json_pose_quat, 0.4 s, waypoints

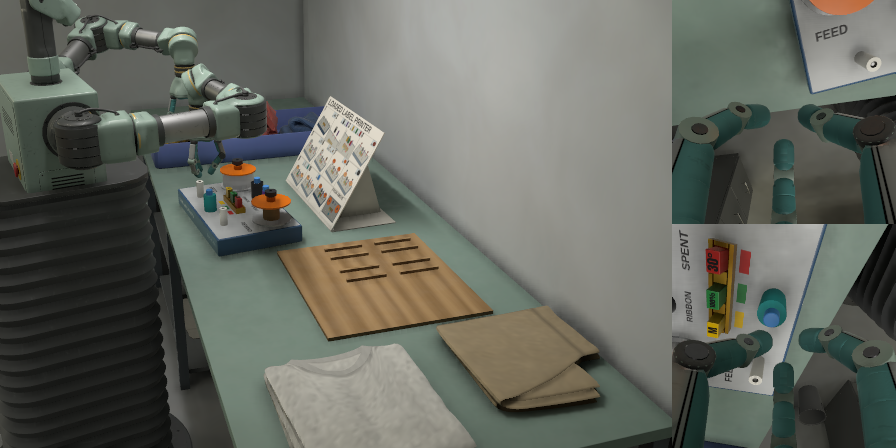R 402 78 169, -1 3 -100, -93 36 2, 25, tips 0 -19 146, 19 11 146, -18 10 147. L 451 311 221, 0 0 -100, 17 -99 0, 26, tips 0 21 147, 18 -11 147, -18 -11 147. Base. Camera -260 -1824 866, 45 80 -40, 87 -49 0
{"right": {"position": [0.402, 0.078, 0.169], "rotation": [0.003, -0.565, 0.825, 0.016], "gripper": 0.025, "thumb": [0.000, -0.019, 0.146], "index": [0.019, 0.011, 0.146], "middle": [-0.018, 0.010, 0.147]}, "left": {"position": [0.451, 0.311, 0.221], "rotation": [0.002, 0.996, 0.086, 0.001], "gripper": 0.026, "thumb": [0.000, 0.021, 0.147], "index": [0.018, -0.011, 0.147], "middle": [-0.018, -0.011, 0.147]}, "base": [0.000, 0.000, 0.000]}

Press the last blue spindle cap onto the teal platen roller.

{"right": {"position": [0.357, 0.079, 0.238], "rotation": [-0.001, -0.565, 0.825, -0.001], "gripper": 0.027, "thumb": [0.000, -0.021, 0.146], "index": [0.018, 0.010, 0.147], "middle": [-0.019, 0.010, 0.147]}, "left": {"position": [0.417, 0.312, 0.241], "rotation": [0.002, 0.996, 0.086, -0.002], "middle": [-0.018, -0.010, 0.147]}}
